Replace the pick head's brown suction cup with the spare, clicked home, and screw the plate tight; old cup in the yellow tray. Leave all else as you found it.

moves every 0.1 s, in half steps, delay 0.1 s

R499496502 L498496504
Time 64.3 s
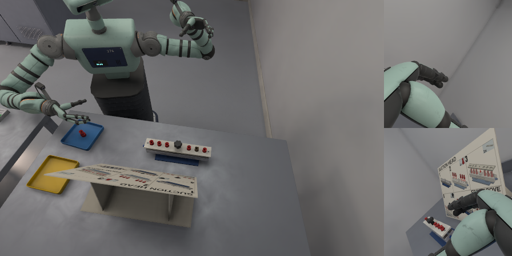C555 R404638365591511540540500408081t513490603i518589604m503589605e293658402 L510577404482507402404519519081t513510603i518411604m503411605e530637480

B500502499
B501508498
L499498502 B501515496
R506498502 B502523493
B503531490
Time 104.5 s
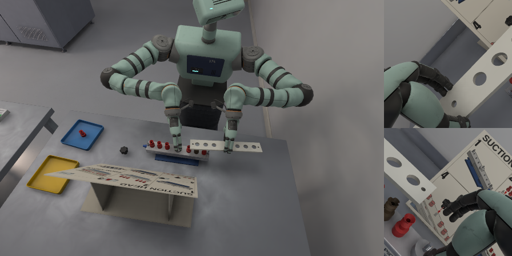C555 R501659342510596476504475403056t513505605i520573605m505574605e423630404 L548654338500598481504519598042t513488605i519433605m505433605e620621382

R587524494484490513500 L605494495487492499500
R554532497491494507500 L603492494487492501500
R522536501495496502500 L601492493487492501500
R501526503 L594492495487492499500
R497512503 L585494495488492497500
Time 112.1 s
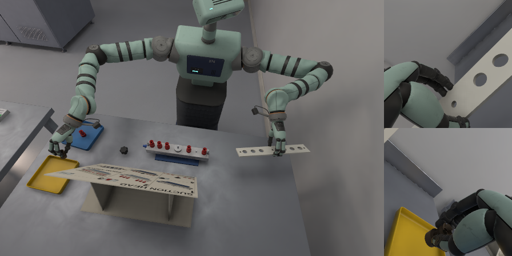C555 R381662328475588460453453425009t513526604i521547605m505548605e398625438 L592652334503593463492537593042t512488604i520433605m505433605e652616413

R493498501t501516495i498492497m500493497
Rt502519493i497491496m500491496
Rt502520493i497490496
hold
Rt502521492m499490495
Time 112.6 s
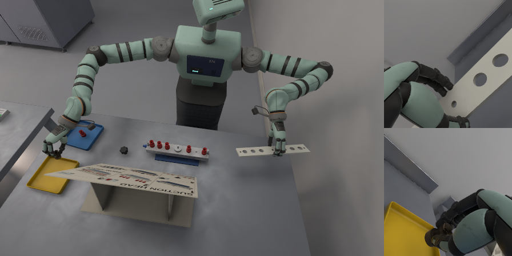C555 R379662328474588460453452426009t513527604i520548605m506548605e398626438 L592652334503593463492537592042t512488604i520433605m505433605e652616413

R504496502
R504496500t502517494i498491496m499492496
Rt501513496i499493497m499494497
hold
hold
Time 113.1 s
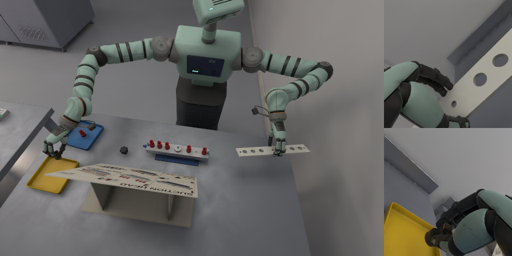C555 R380662328474588460453452426009t513526604i520548605m505548605e398626437 L592652334503593463492537593042t512488604i520433605m505433605e652616413

R491508490503500497500t501515495
R478522475509500493500t502516494i498492497m500493497
R469536465513500490500t502518494i497491497m500492497
R466546462515502491500t502520492i497490496m500491496
R475546472511502494500t502522491i497488495m500489495
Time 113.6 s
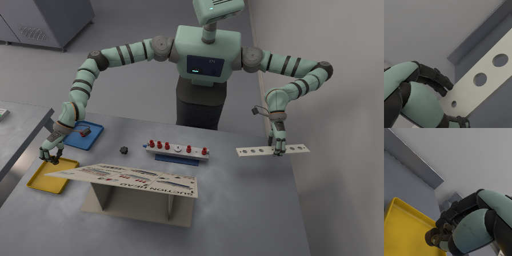C555 R375667323478591466451459423009t513527604i521548605m505548605e401629430 L592652334503593463492537592042t512488604i520433605m505433605e652616413

R487542486506500496500
R495534496
R499526502t502521492i497489496m498490495
R501514503t501519493i497490496m498491495
Rt501517494i497491497m499492496
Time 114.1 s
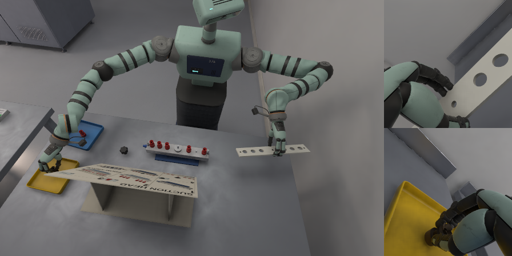C555 R371679319482594471449466421008t514527604i521547605m505548605e407635422 L592652334503593463492537592042t512488604i520433605m505433605e652616414

Rt501515494
Rt501515495
Rt501511496i498493497m500494497
Rt500504499i500497499m500498499
Rt500499500i500501500m499500500
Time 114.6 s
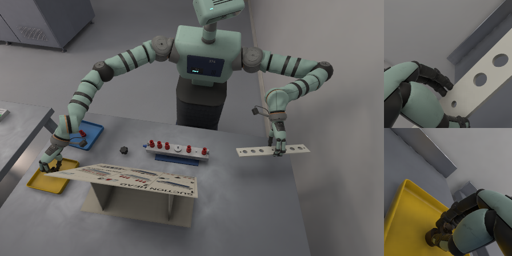C555 R372679318481594471449466421009t514527604i520548606m505549605e407635422 L592652334503593463492537593042t512488604i520433605m505433605e652616413

Rt500499500i500501500m500501500
Rt500498500i500502500m500502500
Rt500498500i500502500m500502500
Rt500494500i500507499m500506499
Rt500489500i499512499m500512499
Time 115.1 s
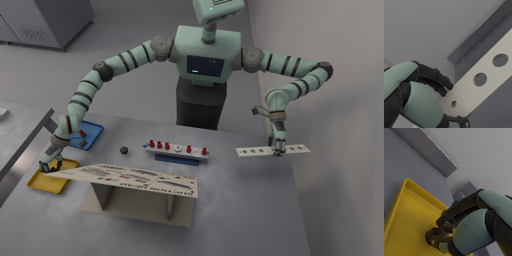C555 R371680318481594471449466421014t514525604i521551606m505551605e407635422 L592652334503593463492537593042t512488604i520433605m505433605e652616413

Rt499487500i499515499m500514500
Rt499491500i499510500
hold
Rt500499500
hold
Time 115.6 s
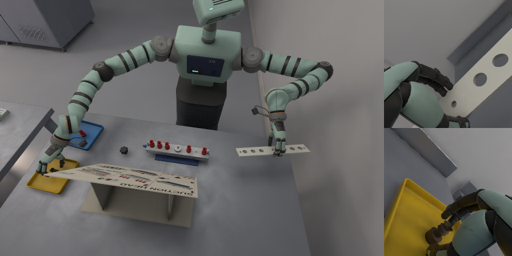C555 R371680318481594471449466421042t513512604i520566605m505566605e407635422 L592652334503593463492537592042t512488604i520433605m505433605e652616414

hold
R503492503
R503476503
R501454507e497476501 Lt503469491
R508434523497502501500e483462523
R517426542497502503500
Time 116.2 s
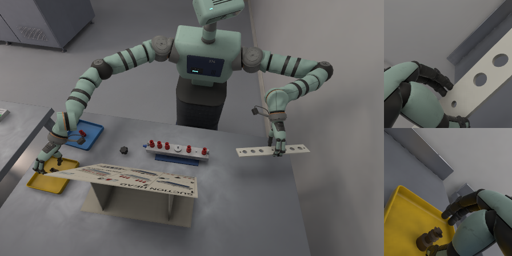C555 R372671320481594471449465422042t513512604i520566605m505566605e404630425 L592652334503593463492537593042t513488604i520433605m505433605e652616414

R525438569494504504500
R533454595491506505500
R537470605491506505500
R540480609494506504500
R540490609497504501500
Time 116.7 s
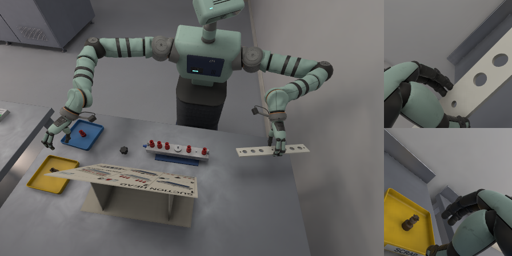C555 R379660341475590465447457427042t513512604i520566605m505566605e396620445 L592652334503593463492537592042t513488604i520433605m505433605e652616414

R538498608501504498500
R536504603503506497500
R534508593505506498500
R527508575505504498500
R517506555503504497500
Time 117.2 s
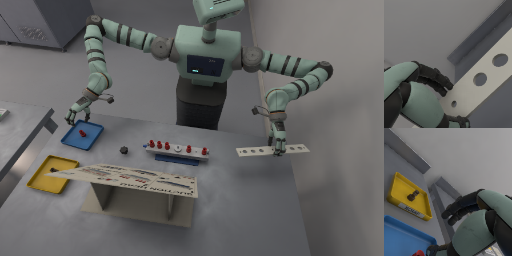C555 R389661368473590466444457429042t513512604i520566605m505566605e397605466 L592652334503593463492537592042t513488604i520433605m505433605e652616413

R509504530
R504500511
hold
hold
hold
hold
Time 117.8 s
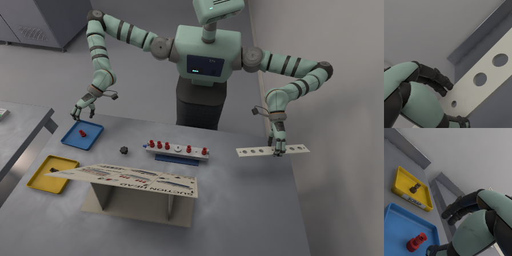C555 R391662373474591468442459430042t513512604i520566605m505566605e399601470 L592652334503593463492537593042t513488604i520433605m505433605e652616413

hold
R498496504
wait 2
R501498503
hold
R496502498505498498500t500501500i500499500m501499500
R491508492512494492500
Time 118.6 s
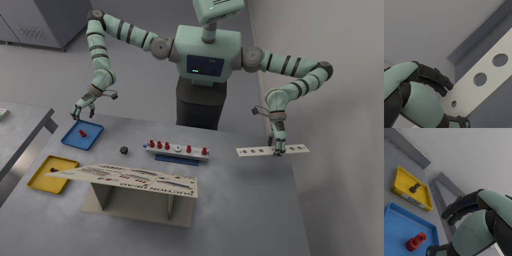C555 R390662373474591468442459430042t513512604i520566605m505566605e399601470 L592652334503593463492537593042t513488604i520433605m505433605e652616413

R483518484520490485500
R475528476528488480500
R471536472534486477500
R470544469534484477500
R478548475526486481500
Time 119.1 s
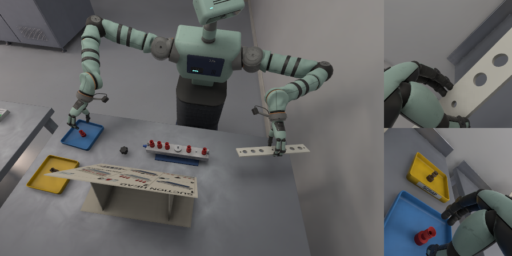C555 R385671367492599490446488417040t513513604i520565605m506565605e396610461 L592652334503593463492537592042t513488604i520433605m505433605e652616413

R490548489514490488500
R496540498
R501530503
R501518503
R501506503500500500500
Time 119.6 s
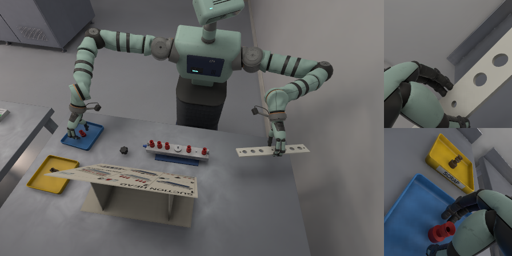C555 R382682365500600500450500413040t513513604i520565605m506565605e395615457 L592652334503593463492537592042t513488604i520433605m505433605e652616413

hold
hold
hold
Rt500505500i500495500m500495500
R502496501t500511500i500489500m500489500
Rt500511500i500488500m500488500
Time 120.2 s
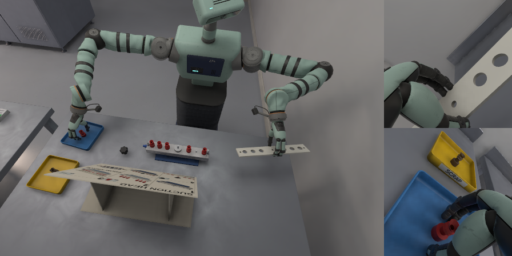C555 R382683365500600500450500413038t513514604i520565605m506565605e395616457 L592652334503593463492537592042t513488604i520433605m505433605e652616413

Rt500510500i500488500m500488500
Rt500509500i500495500m500495500
Rt500498500i500497500m499499500
Rt500506498i499497499m499497498
Rt501513495i499493497m499493496
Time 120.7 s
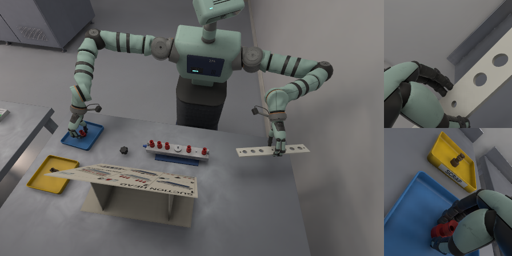C555 R382683365500600500450500413017t513524605i520553606m506553606e395616457 L592652334503593463492537592042t513488604i520433605m505433605e652616413

Rt502520493i499491497m500491496
Ri499492497
Rt502518494i498490497m500490497
Rm499490496
hold
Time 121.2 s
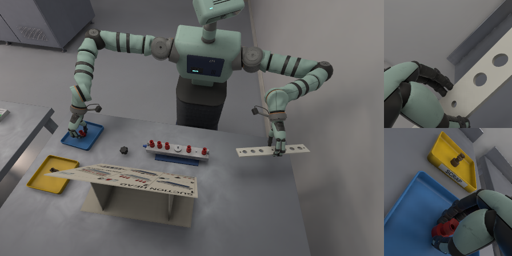C555 R382683365500600500450500413014t513525604i520551605m506552605e395616457 L592652334503593463492537593042t513488604i520433605m505433605e652616413

hold
hold
hold
R503492503
R503486503
R501474503
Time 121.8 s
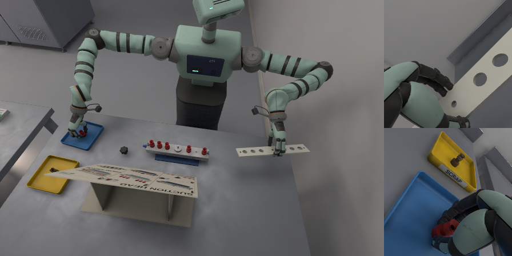C555 R383682365500600500450500413014t513525604i520551605m505551605e395616457 L592652334503593463492537593042t513488604i520433605m505433605e652616413

R499462502
R502458501
R502462501
R501472503
hold
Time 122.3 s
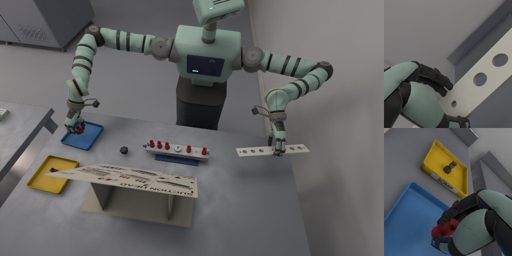C555 R383674365500600500450500413014t513525604i520551605m505551605e395613458 L592652334503593463492537592042t513488604i520433605m505433605e652616413

hold
hold
R506474501
R516452498497498501500
R550448495492494503500
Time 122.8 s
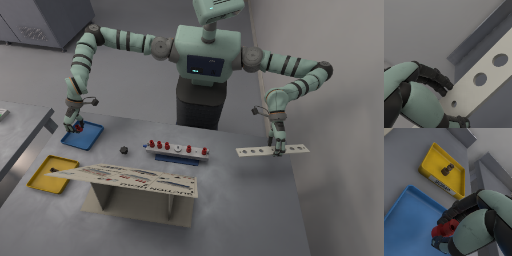C555 R383670365500600500451500413014t513525604i520551605m505551605e396611459 L592652334503593463492537593042t513488604i520433605m505433605e652616413

R585454489487488505500
R607464485482484507500
R616470483480484507500
R621472482481484505500e500504480
R618474483481484505500
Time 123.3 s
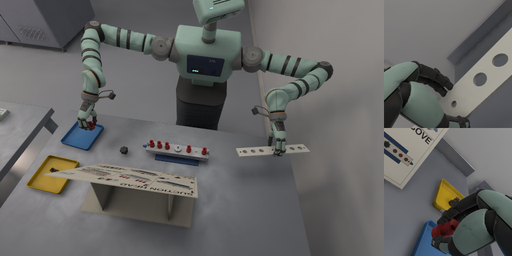C555 R405660361495599486460486409014t513525604i520551605m505551605e396609459 L592652334503593463492537592042t513488604i520433605m505433605e652616413

R619474482483482504500t501518494
R621478482487482505500
R619482482489482504500
R619484482493482501500
R619486482497484501500
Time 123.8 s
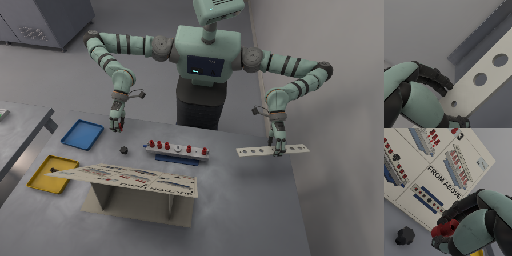C555 R441654354494595471478470407014t512525604i520551605m505551605e398617441 L592652334503593463492537593042t513488604i520433605m505433605e652616413

R620490480502484501500
R620494480504482500500
R620496480508482501500
R620498480513482499500
R621502478516484498500e580502410
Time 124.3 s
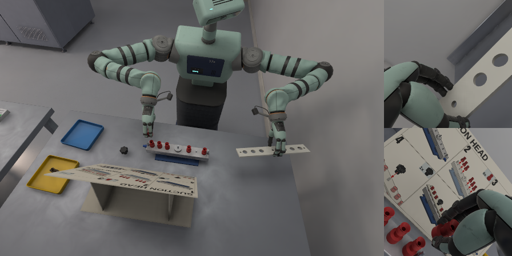C555 R471653349497596474492473404013t512525604i520551605m505551605e408623419 L592652334504593463492537593042t513488604i520433605m505433605e652616413

R621504478518484499500
R618504479518482499500
R618508479519482497500
R611512480519484497500
R580532487514488497500 Lm500514497
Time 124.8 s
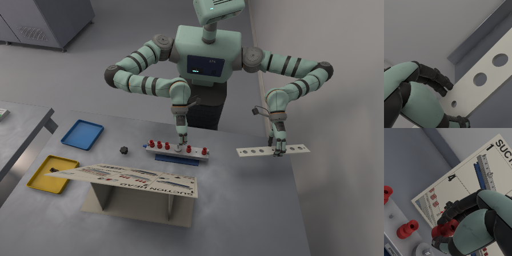C555 R505655343501600491507491401013t512525604i520551605m505551605e433623397 L592652334503593463492537593042t513488604i520433605m505433605e652616413

R544552493508492497500
R517552496
R500540500
R497522503
hold
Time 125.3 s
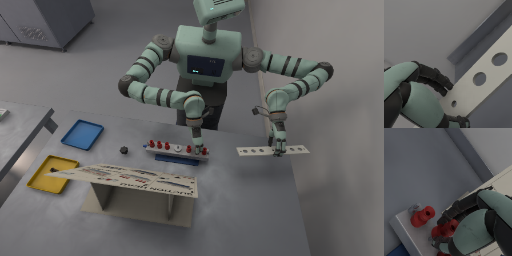C555 R517667340502600499513499401013t512525604i520551605m505551605e444629392 L592652334503593463492537593042t513488604i520433605m505433605e652616413

hold
hold
Rt501518494i498489496
hold
R497498503
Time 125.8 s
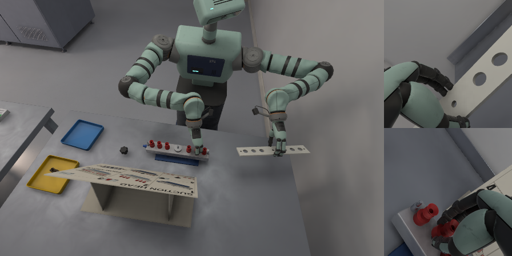C555 R517668340502600498513498401013t512525604i520551605m505551605e443630392 L593652334503593463492537593042t513488604i520433605m505433605e652616414

R495498502
hold
hold
hold
R498498504499500502500
R499500502498500504500
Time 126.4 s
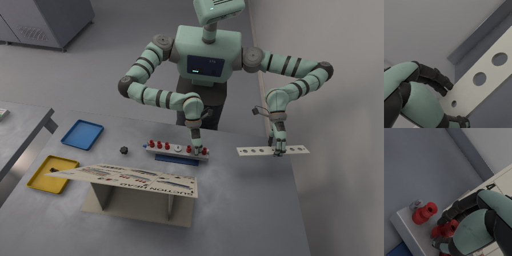C555 R517668340502600498513498401013t512525604i520551605m505551605e443630393 L592652334503593463492537593042t513488604i520433605m505433605e652616414

R499504502
R498506504497500501500
R498506504
R497506501500500500500
hold
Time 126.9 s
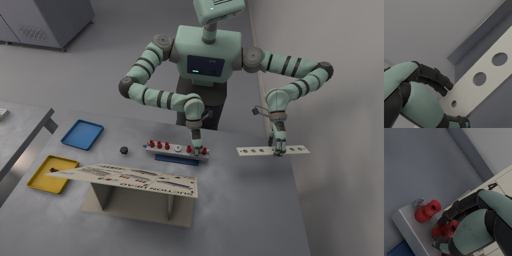C555 R517670340500600497513497401013t512525604i520551605m505551605e444631392 L592652334503593463492537593042t513488604i520433605m505433605e652616414

hold
hold
R497502503
R497506503m501492497
R497508501
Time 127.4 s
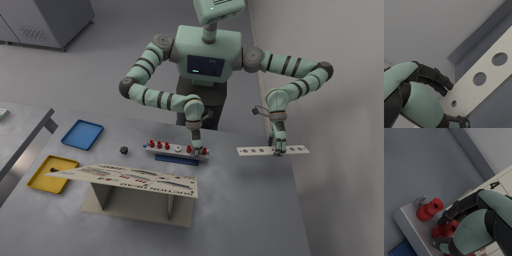C555 R517671340500600497513497401013t512525604i520551605m505551605e444632393 L593652334503593463492537593042t513488604i520433605m505433605e652616413

R497508501
hold
hold
R497506501
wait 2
R497500501
R497494501
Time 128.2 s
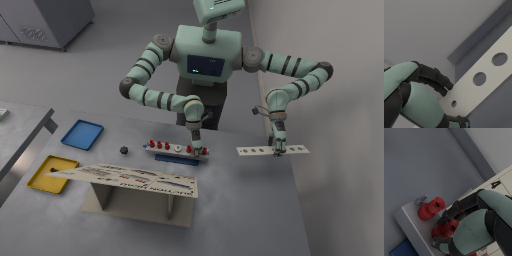C555 R517672340500600497513497401014t512525604i520551605m506551605e444633393 L593652334503593463492537592042t513488604i520433605m505433605e652616413

R497492503
R497492503
hold
R497492503
hold
Rt503519494
Rt502514496i499492497m499494498
R497494501t500505499i499497499m500498499
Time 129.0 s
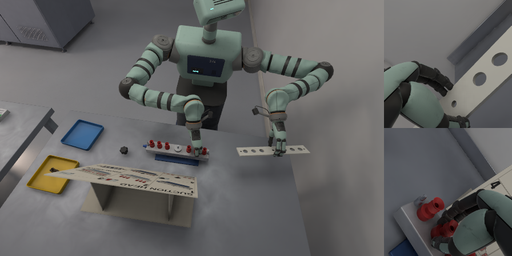C555 R517671340500600498513498401014t513524604i520551605m506551606e443632393 L593652334503593463492537593042t513488604i520433605m505433605e652616413

R499496502t499500500i500501500m500501500
R498498504t499499500m500502500
Rt500499500i500502500m500502500 L495496502
Rt500498500i500502500m500502500 L481496505500502500500
R497492501t500494500i499507500m500507500 L460496507
R497472501t500489500i500513500m500513500 L438496508502504501500
R494450504498500499500t500487500i500515500m500515500 L421496512504506502500
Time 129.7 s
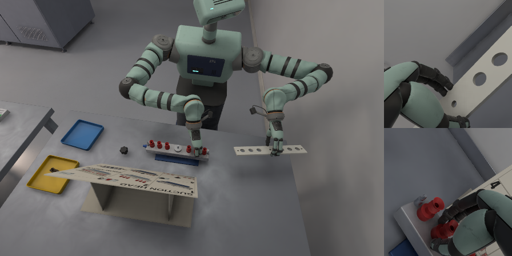C555 R517670340500600497513497401025t512520605i520557606m506557606e444631392 L587652334503593463493537593042t513488604i520433605m505433605e649618407

R477428508494504499500t500491500 L409494513503506499500
R452420514486506496500 L400494514503506499500
R417442521476512494500 L393492515504506502500t504469491m500515496e423512426
R387470525469516495500 L393494515504506502500
R374486529469518495500 L393494515504506502500
